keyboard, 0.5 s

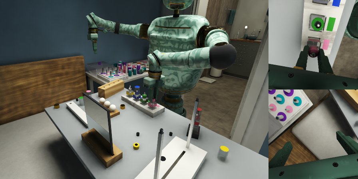R -285 219 1189, 1 100 0, 28 0 -96, 110. L 109 385 758, 0 100 0, 80 0 61, 23. Base. Camera 1275, 1 41 91, 100 -2 0

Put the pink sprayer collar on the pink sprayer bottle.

L> r1 e1 x10
